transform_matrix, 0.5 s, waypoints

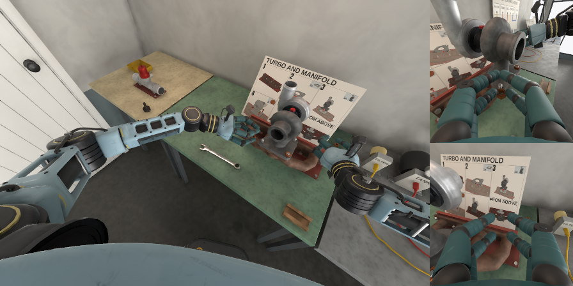R 502 -299 201, 92 -14 -38, -15 -99 0, 18, tips 19 -18 131, 19 17 131, -19 17 131, -19 -17 131. L 502 -49 198, 14 -96 -25, -99 -15 0, 0, tips 19 4 131, 19 -9 131, -19 -15 131, -19 15 131. Base. Head 11 54. Camera 125 14 632, 57 12 -81, 20 -98 0
right matrix: 0.373 -0.148 0.916 0.502 -0.058 -0.989 -0.136 -0.299 0.926 -0.003 -0.378 0.201; gripper: 0.018; thumb: 0.019 -0.018 0.131; index: 0.019 0.017 0.131; middle: -0.019 0.017 0.131; ring: -0.019 -0.017 0.131
left matrix: 0.037 -0.989 0.141 0.502 -0.245 -0.145 -0.959 -0.049 0.969 0.001 -0.247 0.198; gripper: 0.000; thumb: 0.019 0.004 0.131; index: 0.019 -0.009 0.131; middle: -0.019 -0.015 0.131; ring: -0.019 0.015 0.131
base: 0.000 0.000 0.000
head: 0.200 0.943

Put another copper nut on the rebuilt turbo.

right matrix: 0.373 -0.147 0.916 0.502 -0.058 -0.989 -0.135 -0.299 0.926 -0.003 -0.377 0.200; gripper: 0.019; index: 0.019 0.018 0.131; ring: -0.019 -0.018 0.131
left matrix: 0.036 -0.989 0.146 0.504 -0.242 -0.151 -0.958 -0.057 0.970 -0.001 -0.245 0.192; thumb: 0.019 0.002 0.130; index: 0.019 -0.006 0.129; middle: -0.019 -0.009 0.130; ring: -0.019 0.009 0.129
